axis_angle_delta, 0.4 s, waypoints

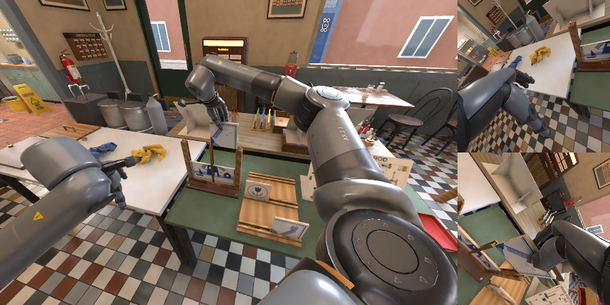R 649 -334 414, -22 -22 -95, 79 -61 -4, 1, tips 17 36 123, 24 55 124, 6 52 124, -13 50 120. L 541 71 361, 0 0 -100, -100 0 0, 96, tips 17 13 122, 29 -106 123, 6 -107 125, -18 -107 121. Base. Head -32 38. Camera 124 -46 726, 67 -42 -61, -53 -85 0

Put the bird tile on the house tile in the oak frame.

right position: 0.0 0.0 -7.0; rotation: -0.37 0.10 0.92 0.1; gripper: 0.0; thumb: 0.5 3.4 -1.8; index: -0.2 -2.0 -1.0; middle: 0.0 -1.3 -0.7; ring: 0.0 -0.6 -0.2
left position: 0.0 0.0 0.0
base: 0.0 0.0 0.0
head: 0.1 0.0
